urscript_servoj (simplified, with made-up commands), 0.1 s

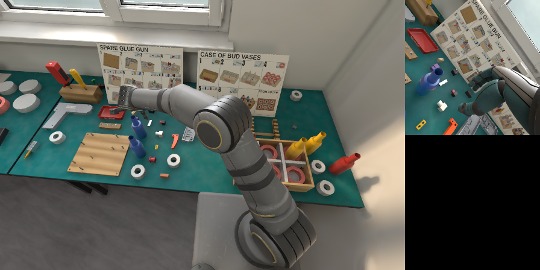R joints -39 45 21 73 -56 48 76, 465 422 200, -1 -1 -100, 99 15 -1, 40, tips 12 13 105, 18 66 105, 4 66 105. Torso joints 532. Base. Head 4 57. Camera 9 165 770, 54 4 -84, 7 -100 0
servoj([-0.6845, 0.7905, 0.3582, 1.2778, -0.9786, 0.8339, 1.3190])
rq_move(128)
set_thumb([0.012, 0.013, 0.105])
set_index([0.018, 0.066, 0.105])
set_middle([0.004, 0.066, 0.105])
set_torso([0.532])
set_base([0.000, 0.000, 0.0000])
set_head([0.0738, 1.0010])

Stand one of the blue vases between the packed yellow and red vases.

servoj([-0.7305, 0.9977, 0.4310, 0.9360, -0.9533, 0.8537, 1.0402])
rq_move(130)
set_middle([0.004, 0.065, 0.105])
